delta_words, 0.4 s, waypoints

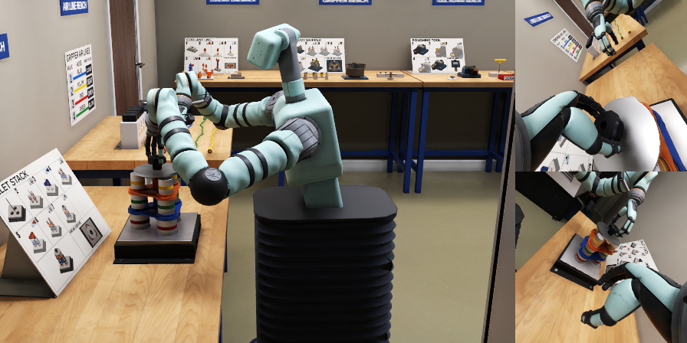R -255 468 1930, 0 100 0, -33 0 -94, 49, tips 13 8 105, 18 70 105, 4 70 105. L -285 449 1646, -1 100 2, 49 2 -87, 50, tips 12 -7 105, 18 -69 106, 4 -69 106. Base. Camera 707, 0 28 96, 100 0 0

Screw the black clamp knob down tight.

R right 0 open 1t500500500i500499500m500500500 L right 0 open 30t500518499i500481499m500480500 B500500500
